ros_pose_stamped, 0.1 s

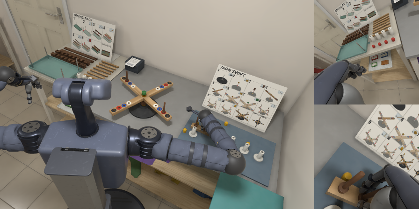R 383 -553 43, 0 0 -100, 81 -58 0, 12, tips 16 31 124, 24 57 126, 6 59 125, -10 40 62, -21 40 56. L 380 372 242, 0 0 -100, -100 0 0, 96, tips 15 12 123, 21 -106 124, 4 -106 125, -13 -107 122, -28 -104 102. Base. Camera -444 -218 1009, 72 -4 -69, 1 -100 7
right_pose: {position: {x: 0.3829, y: -0.5533, z: 0.0428}, orientation: {x: 0.889, y: 0.458, z: 0.000, w: 0.001}}
right_gripper: {position: 0.0125}
right_thumb: {thumb_x: 0.0158, thumb_y: 0.0306, thumb_z: 0.1240}
right_index: {index_x: 0.0245, index_y: 0.0568, index_z: 0.1256}
right_middle: {middle_x: 0.0064, middle_y: 0.0594, middle_z: 0.1249}
right_ring: {ring_x: -0.0098, ring_y: 0.0404, ring_z: 0.0623}
right_little: {little_x: -0.0208, little_y: 0.0396, little_z: 0.0561}
left_pose: {position: {x: 0.3796, y: 0.3720, z: 0.2423}, orientation: {x: 0.707, y: -0.707, z: 0.000, w: 0.000}}
left_gripper: {position: 0.0960}
left_thumb: {thumb_x: 0.0151, thumb_y: 0.0120, thumb_z: 0.1231}
left_index: {index_x: 0.0211, index_y: -0.1057, index_z: 0.1242}
left_middle: {middle_x: 0.0040, middle_y: -0.1062, middle_z: 0.1253}
left_ring: {ring_x: -0.0125, ring_y: -0.1069, ring_z: 0.1215}
left_little: {little_x: -0.0281, little_y: -0.1044, little_z: 0.1022}
base: {forward: 0.0000, left: 0.0000, turn_left: 0.000}

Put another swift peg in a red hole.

right_pose: {position: {x: 0.3830, y: -0.5534, z: 0.0497}, orientation: {x: 0.889, y: 0.459, z: -0.001, w: 0.000}}
right_gripper: {position: 0.0005}
right_thumb: {thumb_x: 0.0176, thumb_y: 0.0510, thumb_z: 0.1171}
right_index: {index_x: 0.0218, index_y: 0.0453, index_z: 0.1215}
right_middle: {middle_x: 0.0061, middle_y: 0.0483, middle_z: 0.1202}
right_ring: {ring_x: -0.0098, ring_y: 0.0404, ring_z: 0.0593}
right_little: {little_x: -0.0208, little_y: 0.0396, little_z: 0.0541}
left_pose: {position: {x: 0.3797, y: 0.3719, z: 0.2423}, orientation: {x: 0.707, y: -0.707, z: 0.000, w: 0.000}}
base: {forward: 0.0000, left: 0.0001, turn_left: 0.000}
